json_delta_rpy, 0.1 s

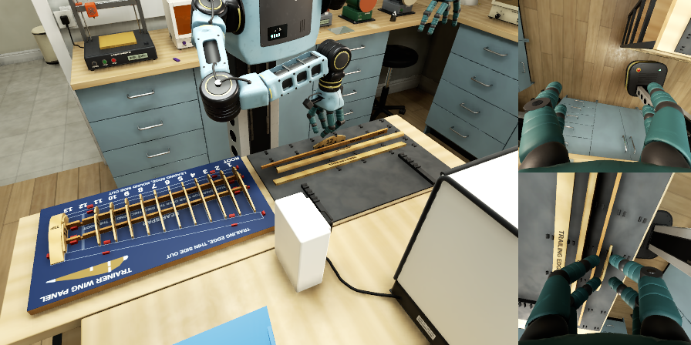R 364 -40 936, 0 0 -100, -100 -9 0, 12, tips 18 -14 131, 19 14 131, -19 13 131, -19 -14 131. L 303 507 1110, 0 0 -100, 0 -100 0, 112, tips 19 66 131, 19 -66 131, -19 -66 131, -19 66 131. Base. Camera 946 -637 1482, -64 40 -66, 55 83 -3

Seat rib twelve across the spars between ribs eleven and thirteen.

{"right": {"position": {"x": 0.3, "y": 8.9, "z": -1.2}, "rotation": {"roll": 0.0, "pitch": 0.0, "yaw": -3.4}, "grip": 0.10}}
